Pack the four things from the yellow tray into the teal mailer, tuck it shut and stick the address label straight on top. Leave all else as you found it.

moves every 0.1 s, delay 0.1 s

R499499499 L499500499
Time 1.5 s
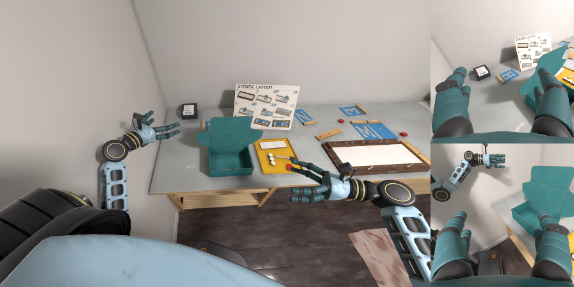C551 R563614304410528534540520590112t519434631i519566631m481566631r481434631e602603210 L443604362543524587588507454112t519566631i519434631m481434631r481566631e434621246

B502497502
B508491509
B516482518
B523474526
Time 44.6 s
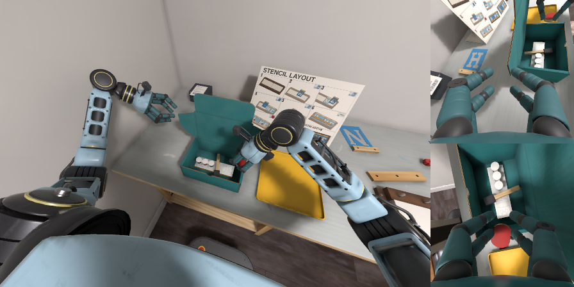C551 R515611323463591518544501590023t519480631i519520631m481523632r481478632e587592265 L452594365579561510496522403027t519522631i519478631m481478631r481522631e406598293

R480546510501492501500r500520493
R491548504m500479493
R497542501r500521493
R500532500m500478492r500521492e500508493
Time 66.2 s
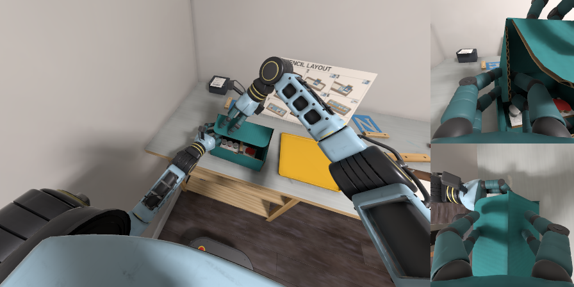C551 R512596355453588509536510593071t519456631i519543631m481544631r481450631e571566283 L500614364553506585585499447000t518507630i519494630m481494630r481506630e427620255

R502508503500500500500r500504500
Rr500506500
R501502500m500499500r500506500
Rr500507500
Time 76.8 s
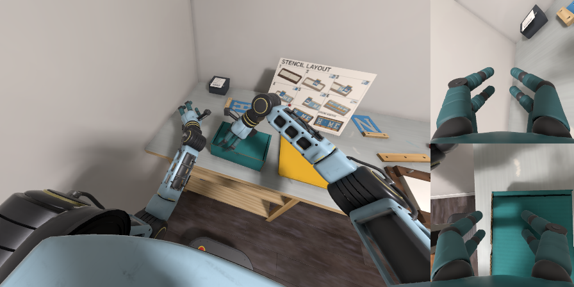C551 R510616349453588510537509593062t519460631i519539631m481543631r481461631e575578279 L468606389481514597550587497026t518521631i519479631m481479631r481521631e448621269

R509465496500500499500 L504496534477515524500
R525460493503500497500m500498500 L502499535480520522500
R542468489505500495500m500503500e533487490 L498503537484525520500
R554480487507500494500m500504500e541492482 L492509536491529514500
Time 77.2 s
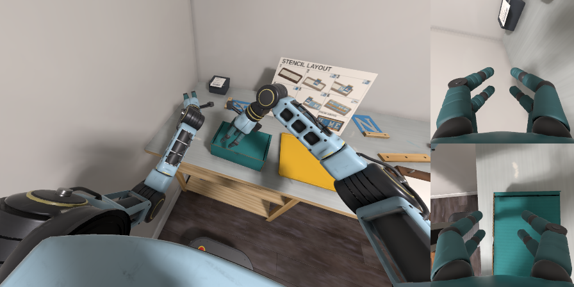C551 R513607347455589511537507593062t519460631i519539631m481535631r481461631e579575278 L469606402489534593518593468026t518521631i519479631m481479631r481521631e443614287

R558486487508500493500 L488511532497530507500
R559490486508500492500 L489508521500521502500
R560491486508500492500
R561491485508500492500
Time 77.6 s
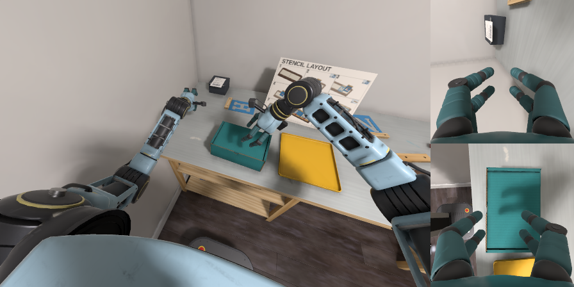C551 R533601343462590520538495593062t519460631i519539631m481539631r481461631e594573270 L467610414514541590494591459026t518521631i519479631m481479631r481521631e430607296

R558492486507500492500 L500498499
R540495490
R519497495502499497500
hold
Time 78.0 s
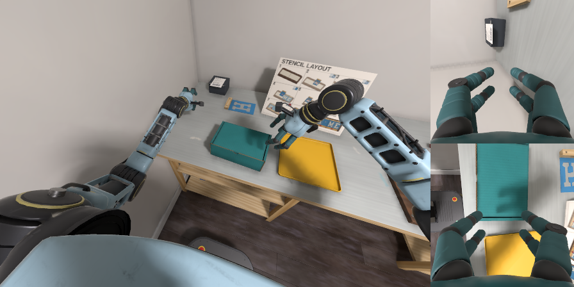C551 R553599339470591529537483591062t519460631i519539631m481539631r481461631e605572260 L466610415516541590493591460026t518521631i519479631m481479631r481521631e428606297

hold
hold
hold
B507504495
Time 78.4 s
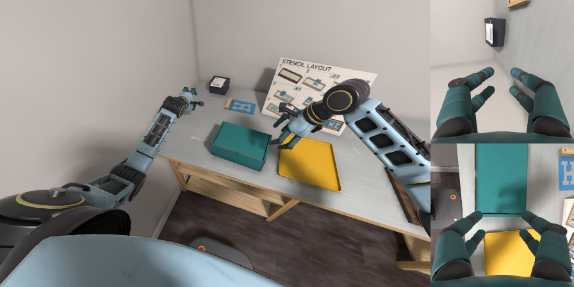C551 R554599339471591529536483592062t519460631i519539631m481539631r481461631e606572259 L466610415516541590493591460026t518521631i519479631m481479631r481521631e428606297

B518510488
B530516480
B539520474
B544523470
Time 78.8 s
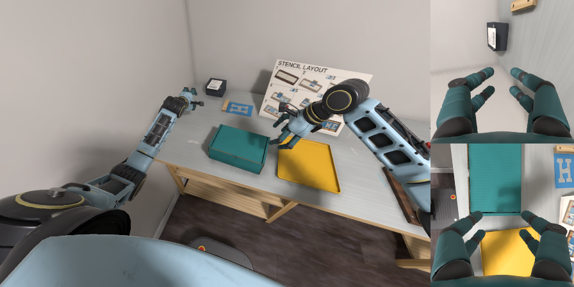C551 R554599340471591529536482592062t519460631i519539631m481539631r481461631e606572263 L466609416516541590493591460026t518521631i519479631m481479631r481521631e429606302

B545524469
B542522472
B535518477
B524513483
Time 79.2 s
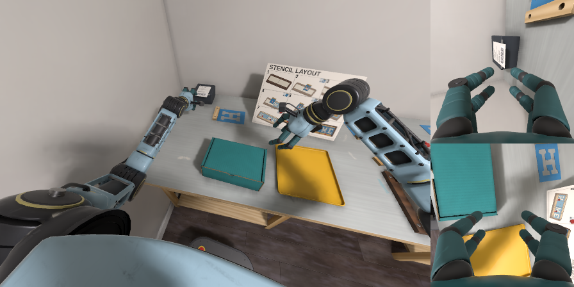C551 R554599339471591528536483592062t519460631i519539631m481539631r481461631e606572259 L466610414516541590493591459026t518521631i519479631m481479631r481521631e428606296

L501497496 B512507491
hold
hold
hold
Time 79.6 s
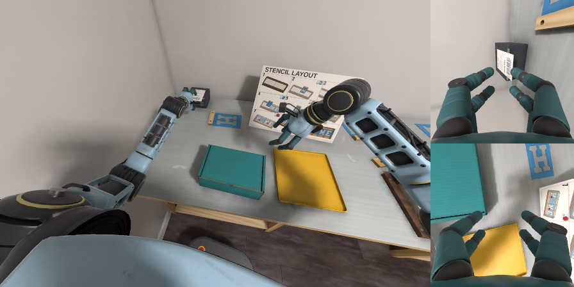C551 R554599338471591529536483592062t519460631i519539631m481539631r481461631e606572258 L466610414516541590493591460026t518521631i519479631m481479631r481521631e428606295

hold
hold
hold
hold
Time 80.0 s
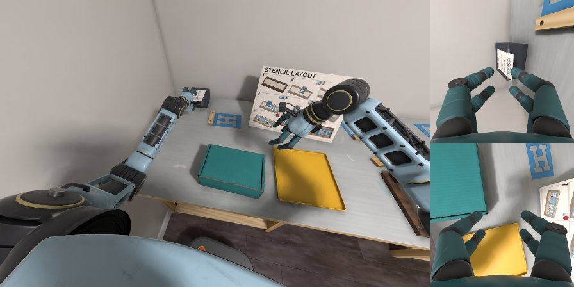C551 R554599339471591528536483592062t519460631i519539631m481539631r481461631e606572259 L466610415516541590493591460026t518521631i519479631m481479631r481521631e428606296

hold
hold
hold
L500509504
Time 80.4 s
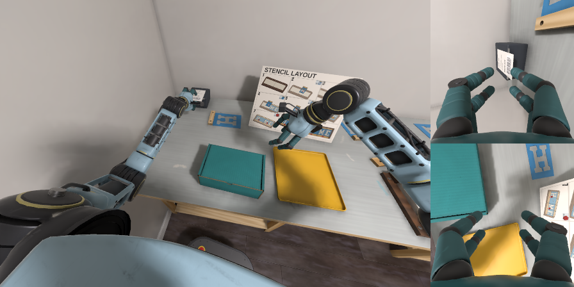C551 R554599339471591529536483592062t519460631i519539631m481539631r481461631e606572260 L466610415516541590493591460026t518521631i519479631m481479631r481521631e428606297

L500517509
L500523513
L501525514500499500500
L501523516
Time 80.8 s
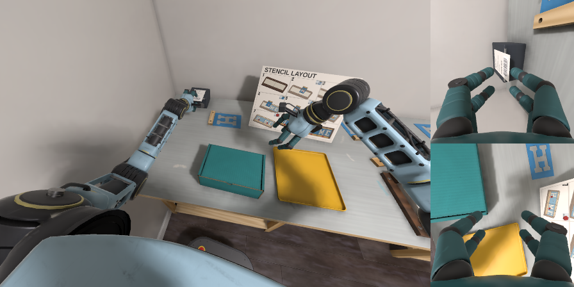C551 R554599339471591529536483592062t519460631i519539631m481539631r481461631e606572259 L466615418516541590493591460026t518521631i519479631m481479631r481521631e430606298

L501519518
L502513520
L503508520
L503504518
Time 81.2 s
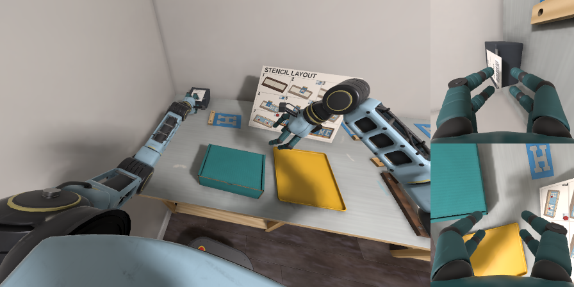C551 R554599339471591529536483592062t519460631i519539631m481539631r481461631e606572259 L467623426516541590493591460026t518521631i519479631m481479631r481521631e436602304

L503501515
L502500509
hold
hold
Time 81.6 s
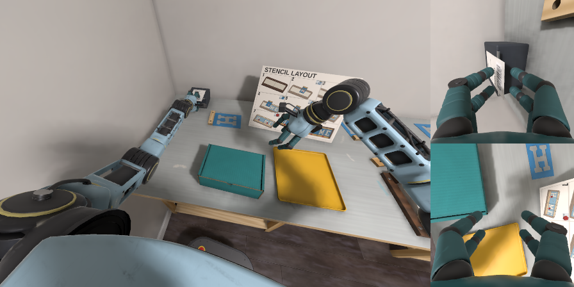C551 R554599339471591529536483592062t519460631i519539631m481539631r481461631e606572259 L468624431516541590493591460026t518521631i519479631m481479631r481521631e439598307

hold
Lt500496500i500505500m500505500r500496500
hold
Lt500496500i500505500r500496500
Lt500496500i500505500m500505500r500496500
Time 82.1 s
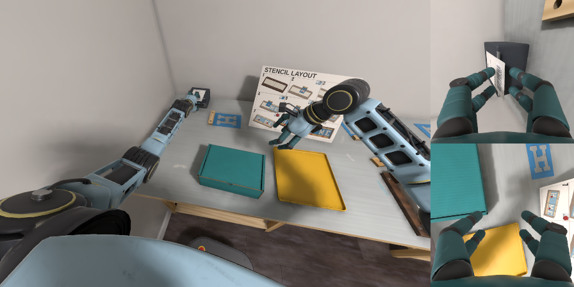C551 R554599339471591529536483592062t519460631i519539631m481539631r481461631e606572259 L468624431515541590493591460019t518518631i519483631m481482631r481518631e439598307

Lt500496500i500505500m500505500r500496500
Lt500496500i500505500m500505500r500496500
Lt500496500i500505500m500505500r500496500
Lt500496500i500505500m500505500r500496500
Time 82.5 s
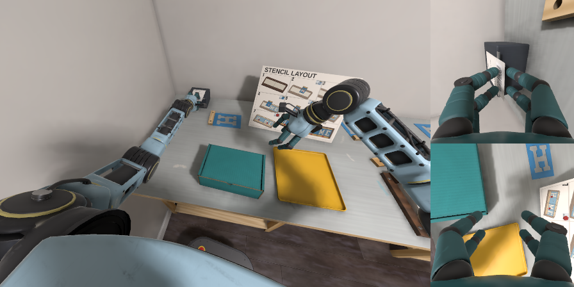C551 R554599339471591529536483592062t519460631i519539631m481539631r481461631e606572259 L468624431515541590493591460010t518514631i519487631m481487631r481514631e439598307

Lt500496500i500505500m500505500r500496500
Lt500496500i500505500m500505500r500496500
Lt500496500i500505500m500505500r500496500
Lt500500501i500501500m500501500r500496500
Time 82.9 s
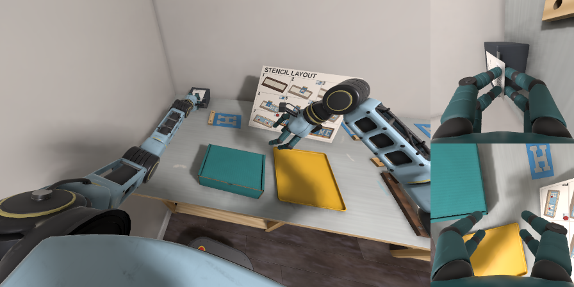C551 R554599339471591529536483592062t519460631i519539631m481539631r481461631e606572259 L468624431515541590493591460000t518509631i519492631m481492631r481510631e439598307

Lt500499500i500502499m500502499r500499500
Lt500496498i500507497m500507497r500494498
Lt500493497i500512495m500511495r500491496
Li500511495
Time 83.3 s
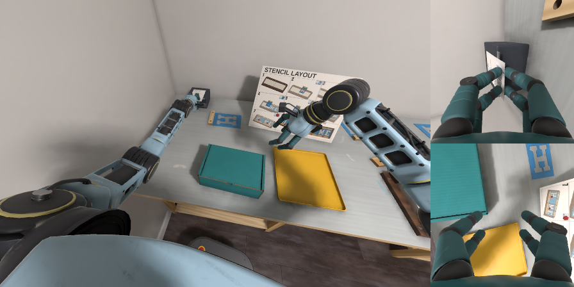C551 R554599339471591529536483592062t519460631i519539631m481539631r481461631e606572259 L468624431515541590493591460000t518508631i519493631m481493631r481509631e439598307

L499498498t500494497r500491496
L499493494
L498485488
L497472482
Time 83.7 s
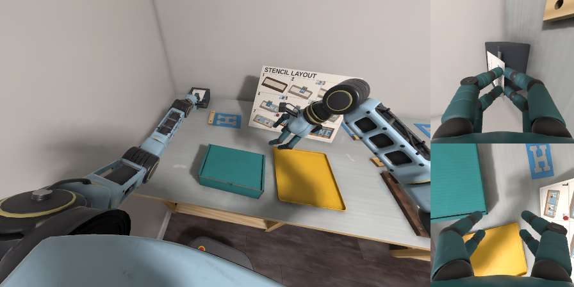C551 R554599339471591529536483592062t519460631i519539631m481539631r481461631e606572259 L468623431515541590493591460000t518507631i519494631m481494631r481508631e438598307

L496459476
L496451477
L496453481
L498467488
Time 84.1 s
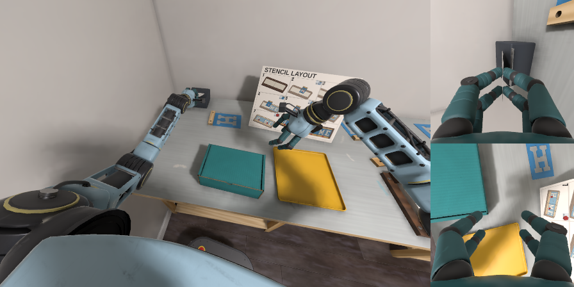C551 R554598339471591529536482592062t519460631i519539631m481539631r481461631e606572260 L467611424515541590493591460000t518507630i519495631m481495631r481507630e433602304

hold
hold
hold
hold
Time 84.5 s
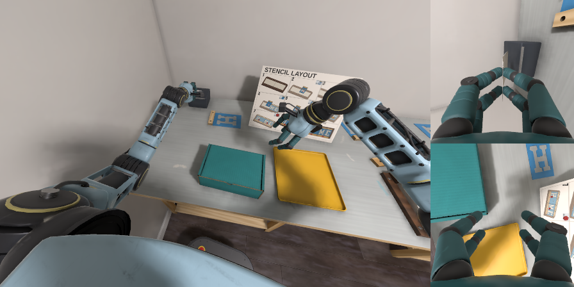C551 R554599339471591529536483592062t519460631i519539631m481539631r481461631e606572259 L466603421516541590493591459000t518507630i519495631m481495631r481507630e431601303

B499499500
B492495504
B479488511
B467481517
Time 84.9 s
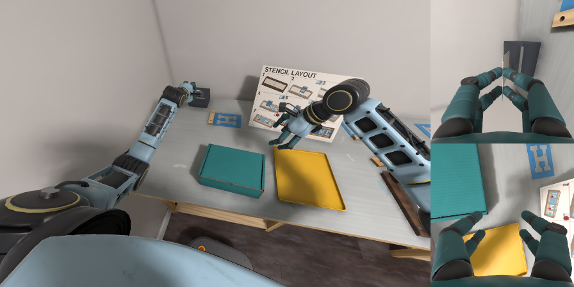C551 R554599339471591528536483592062t519460631i519539631m481539631r481461631e606572258 L466604421516541590493591459000t518507630i519495631m481495631r481507630e431601301

B460477520
B461477519
B469482515
B482490509
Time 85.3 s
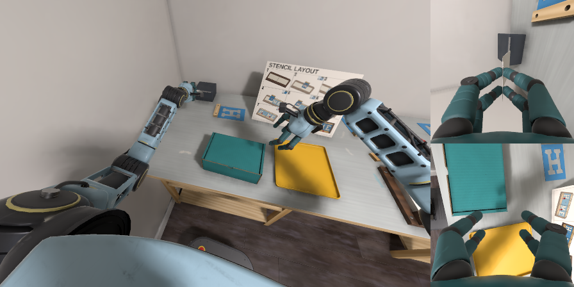C551 R554598339471591529536482592062t519460631i519539631m481539631r481461631e606572260 L466602422516540590493591460000t518507630i519495631m481495631r481507630e431602303

hold
hold
hold
hold
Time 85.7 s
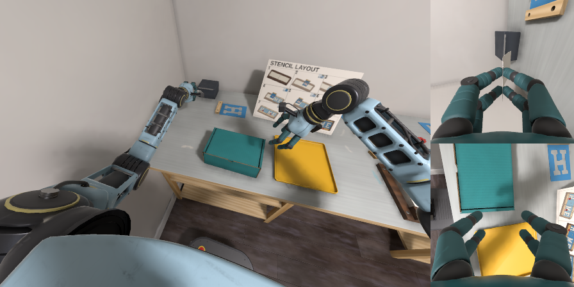C551 R554599339471591528536483592062t519460631i519539631m481539631r481461631e605572260 L466603422515541590493591459000t518507630i519495631m481495631r481507630e431601303

hold
hold
hold
L500500500
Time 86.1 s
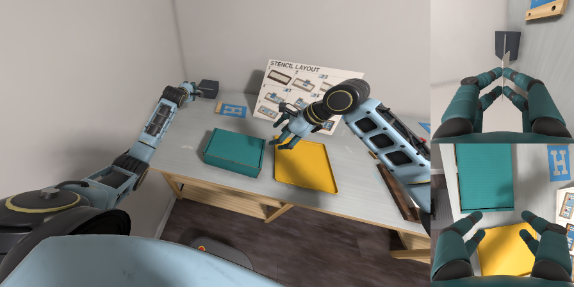C551 R554598339471591529536482592062t519460631i519539631m481539631r481461631e606572260 L466603421516541590493591460000t518507630i519495631m481495631r481507630e431602303

hold
hold
hold
hold
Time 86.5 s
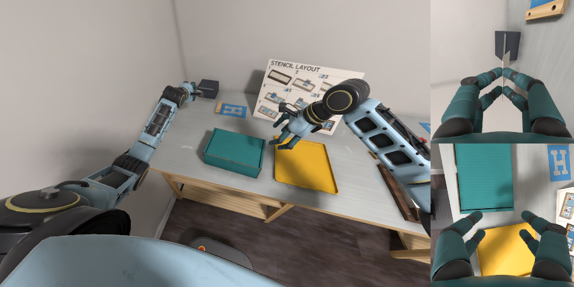C551 R554599339471591529536483592062t519460631i519539631m481539631r481461631e606572259 L466603421516541590493591460000t518507630i519495631m481495631r481507630e431601303

R499502501498500498500t500504500i500495500m500495500r500505500 L518497482499502500500
R497504502497500496500 L535494464498504500500
R496504503496500495500t500505500m500495500r500505500 L543492449498505501500
R496504503496500495500t500505500i500495500m500495500r500505500 L540492443498505501500
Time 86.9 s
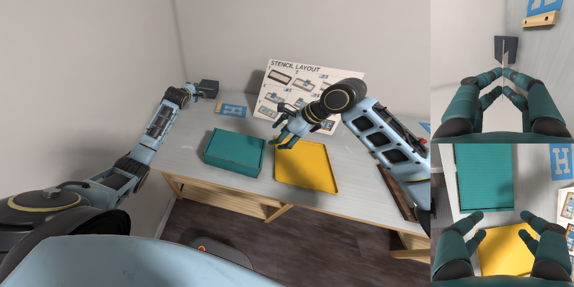C551 R554600340474593526535484592055t519464631i519535632m481535631r481464631e604571262 L474602413518542589492591458000t518507630i519495631m481495631r481507630e432605298

R496505503495500494500t500505500i500495500m500495500r500505500 L534493438498505501500
R495505503495500494500t500505500i500495500m500495500r500505500 L528494436498505500500
R495505503495500494500t500505500i500494500m500495500r500505500 L525496434498504500500
R496505504496500494500t500506500i500494500m500495500r500505500 L525497433499504500500
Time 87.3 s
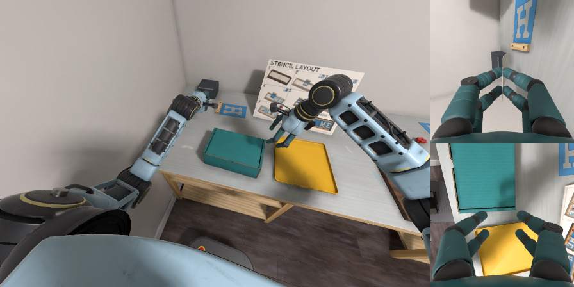C551 R552602341480596520534488593045t519469631i519531632m481530631r481469631e599570267 L486600391523544587488590457000t518507630i519495631m481495631r481507630e431612289

R496505504496499495500t500506500i500494500m500495500r500505500 L527498434499503500500
R496506503496499495500t500506500i500494500m500495500r500505500 L530499435499503501500
R496505503496500494500t500506500i500494500m500495500r500506500 L534501437e511510478
R496505504496500494500t500506500i500494500m500495500r500506500 L536502439499502500500
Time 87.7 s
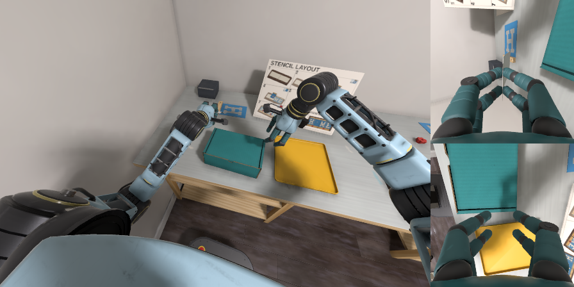C551 R551604343486598515533490594033t519476631i519525632m481526631r481474631e596569270 L494599371526545585487589457000t518507630i519495631m481495631r481507630e433616281

R496505504496500494500t500506500i500494500m500495500r500506500 L539503442
R495505504496500495500t500506500i500494500m500495500r500506500 L540503445499501500500
R495506503495500495500t500506500i500494500m500495500r500506500 L537504452499501500500
R496506503496500495500t500506500i500494500m500495500r500506500 L531503461
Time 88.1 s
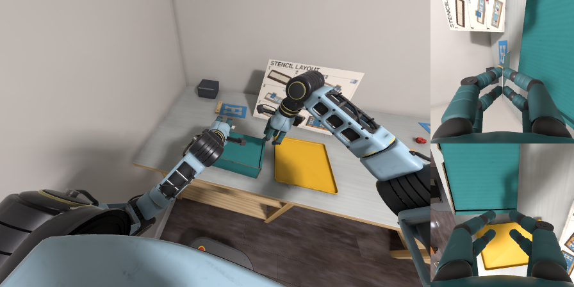C551 R550606344493599509532493594019t519483632i519518632m481520631r481481631e591567274 L508601350527546584486589456000t518507630i519495631m481495631r481507630e439620273

R497503502497500496500t500506500i500494500m500495500r500506500 L519502476
Rt500506500i500494500m500495500r500506500
Rt500506500i500494500m500495500r500506500 L502500496
Rt500506500i500494500m500495500r500506500
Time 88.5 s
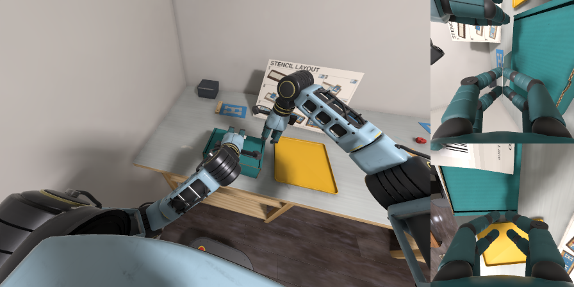C551 R549608345498600505532496595005t519490632i519511632m481514631r481488631e587566277 L516601340528547584486589456000t518507630i519495631m481495631r481507630e444621270

R500500499i500495500m500495500r500506500 Lt500496499
R499500499i500496499m500495500r500505500 L499501499
R496501500500500499500t500502499m500495500 L499507498500501500500
R492502502m500495500 L499513497
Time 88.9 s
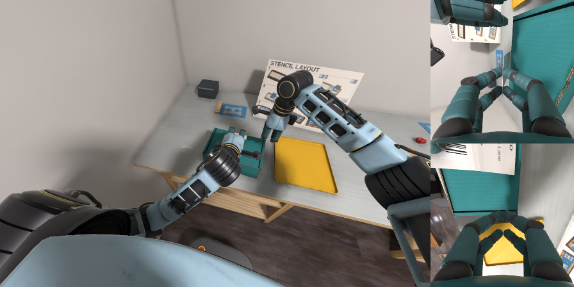C551 R549608345498600505532496595000t519494632i519508632m481509631r481494631e587566277 L516602340528547584485588456000t518507631i519495631m481495631r481507630e444621269

R490502503499500498500t500504498i500493497m500497498r500504498 L498517496
R488503503499500498500 L497518494
R483504505499500498500m500498498 L497518493
R476505507t500504498i500493497m500496498r500505498 L497518491e488501494
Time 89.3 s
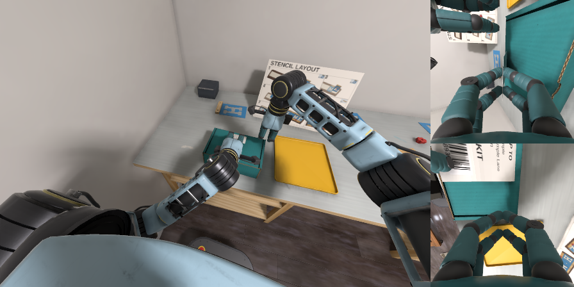C551 R546609347500600504532497595000t519495632i519507632m481508631r481495632e583566279 L516607339528547584485588456000t518507631i519495631m481495631r481507630e440621267

R469505509t500505498i500492497r500505498 L497518491e488500495
R464505511m500495498 L497517492
R460505512 L498511495
R460506512t500504498i500493497
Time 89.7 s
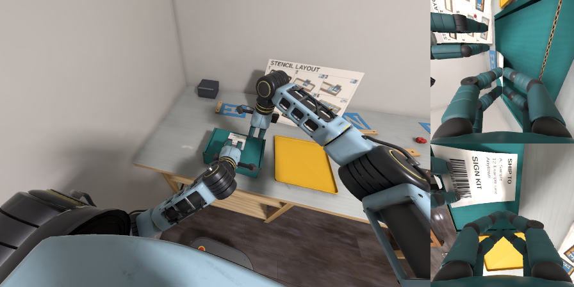C551 R534611351501600503532497595000t519495632i519507632m481508631r481495631e570565284 L515614336528547584485588456000t518507631i519495631m481495631r481507630e435621263

R466508510m500496498
R474510507t500503498
R485513504
R494514501i500494497
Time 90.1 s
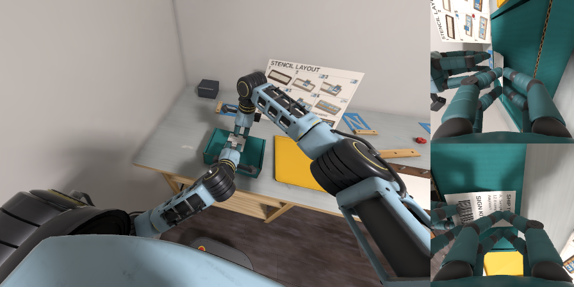C551 R522614354501600503532497595000t519494631i519507632m481508631r481495631e558564285 L515615335528547584485588456000t518507631i519495631m481495631r481507630e435621263

R499515500
R501514499
R500513498t500503498
R500515499t500507497i500489495m500490496r500509496
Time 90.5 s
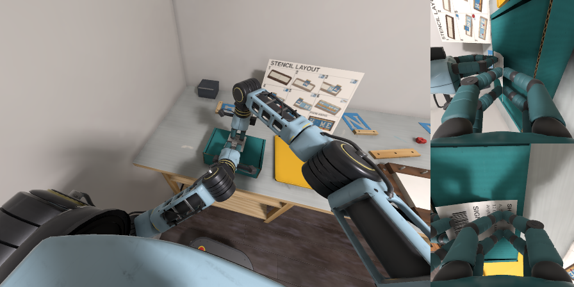C551 R521619355501600503532496595000t519495631i519507631m481509631r481496631e557566286 L515615336529547584485588456000t518507631i519495631m481495631r481507630e435621264

R500515499t500515492i500476486m500478488r500521487
Rt500522487i500467477m500468479r500531478
Rt500522487i500467477
hold
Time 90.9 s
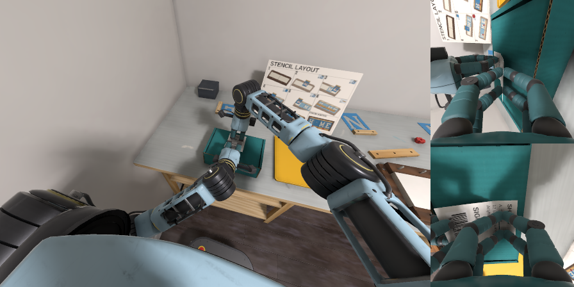C551 R521619356501600504532496595000t519496630i519506630m481507630r481497630e557566286 L515615337529546584485589456000t518507631i519495631m481495631r481507631e435621265

hold
Ri500467478 L500498499t500498499i500504498m500504498r500496498
L500497499t501500500i500501500m500499500r500500501
L500496499t500502500i500498500m500498500r500502500
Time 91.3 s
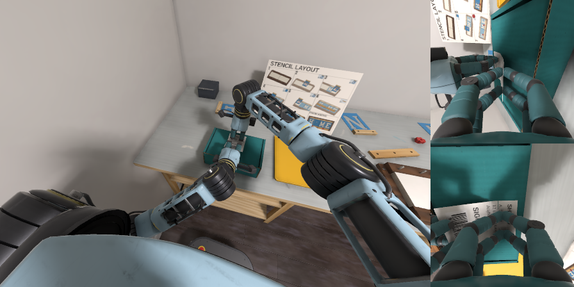C551 R521619356501600504532496595000t519496630i519505630m481507630r481497630e557566286 L515615337528547584485589456000t518508631i519495631m481494631r481507631e435621265

L500496499499499501500t500504500i500496500m500496500r500504500
L500496498499495500500t500509499i500489500m500490500r500510499
L500497497500490500500t500509499r500510499
L501498496500486500500t500508499m500493500r500508498
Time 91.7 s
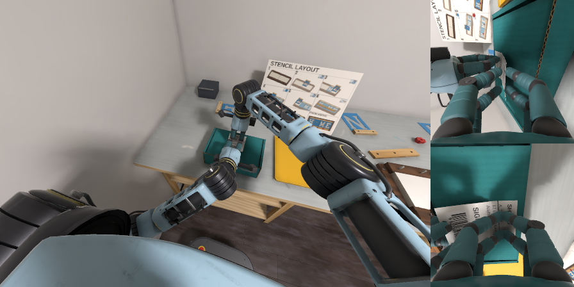C551 R521619356501600504532496595000t519496630i519505630m481507630r481497630e557566286 L515614336525547585486588455010t519515631i519489631m481488631r481516632e439622264

L500499495500485500500m500496500
L500499494500484500500
Rt500522487 L500499493499484500500t500499500i500505499m500504499r500493498
L499498493499485500500t500494499i500510497m500510497r500487496
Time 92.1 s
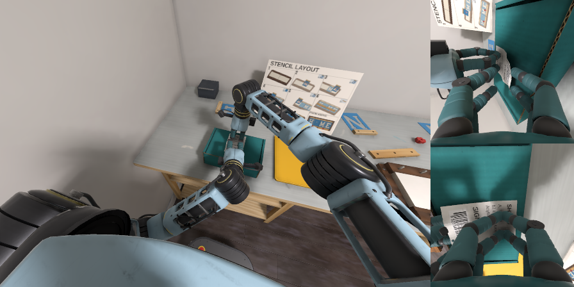C551 R521619356501600504532496595000t518496630i519505630m481507630r481497630e557566286 L515614336510546588495589454021t519520630i519484631m481483631r481523632e447622262

L500498493499486500500t500493498i500511496m500511496r500486496
L500499493499489500500t500493498i500508497m500508497
L500499493499492500500t500499500i500492502m500492502r500504502
L498498492t500500501
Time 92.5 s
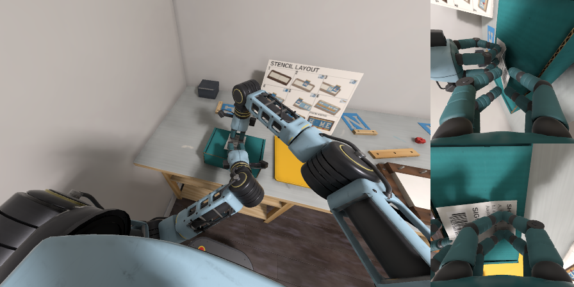C551 R521619356500600504532496595000t518496630i519505630m481507630r481497630e557566286 L515614335497547588502588453007t519517630i519493628m481493628r481510628e453621261

L498498492
L498498491
L497498490500501500500
L496499492500503500500
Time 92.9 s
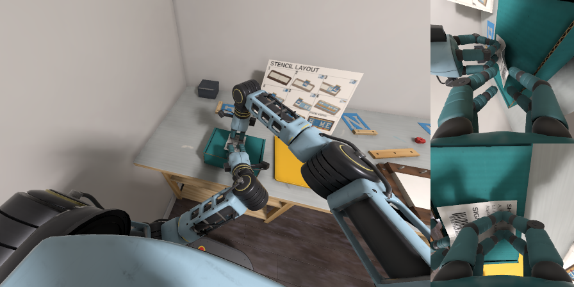C551 R521619356501600504532496595000t518496630i519505630m481507630r481497630e557566287 L514613332493547588504588453017t519517632i519484631m481484631r481516631e454621260

L496499491500504501500
L495499489499506501500
L495499489500508500500
L496499493500506500500
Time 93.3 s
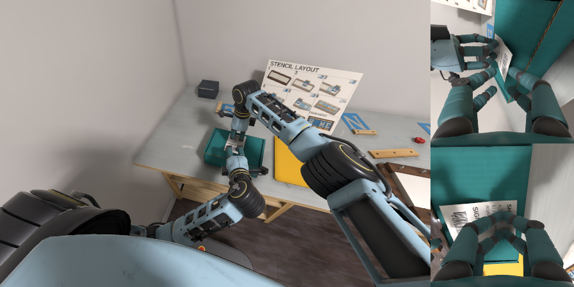C551 R521619356501600505532496595000t518496630i519505630m481507630r481497630e557566287 L513612328497547588501588453017t519517632i519483631m481483631r481516631e450622258

L498500497500503500500
hold
hold
hold
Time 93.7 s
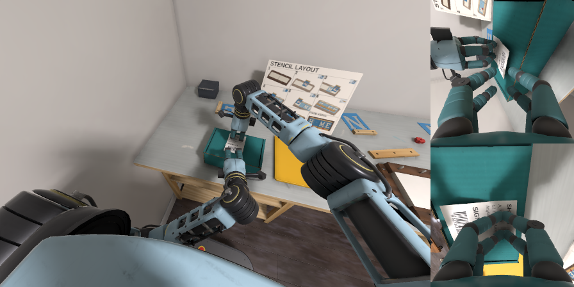C551 R521619356501600505532496595000t518496630i519505630m481507630r481497630e557566287 L512612326502547588498588453017t519517632i519483631m481483631r481516631e447622257

hold
hold
L501502504
L501502505
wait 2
